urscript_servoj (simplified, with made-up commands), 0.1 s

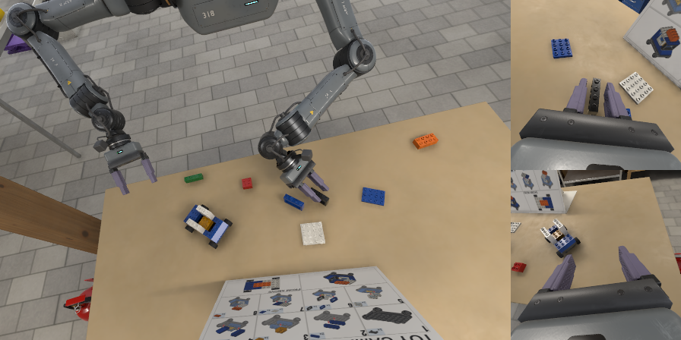R joints 96 94 -126 124 -7 -21 -96, 495 -393 140, 80 17 -57, 20 -98 0, 80. L joints 49 17 -71 81 -29 -97 -55, 612 134 49, 62 54 -57, 65 -76 -1, 34. Torso joints 337. Camera 899 2 785, -49 -5 -87, 17 97 -15
right: servoj([1.6812, 1.6343, -2.1925, 2.1599, -0.1215, -0.3717, -1.6682])
right: rq_move(37)
left: servoj([0.8558, 0.3007, -1.2370, 1.4203, -0.5024, -1.6965, -0.9564])
left: rq_move(164)
set_torso([0.337])

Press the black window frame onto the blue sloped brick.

left: servoj([0.8556, 0.2995, -1.2428, 1.4162, -0.5001, -1.6913, -0.9522])
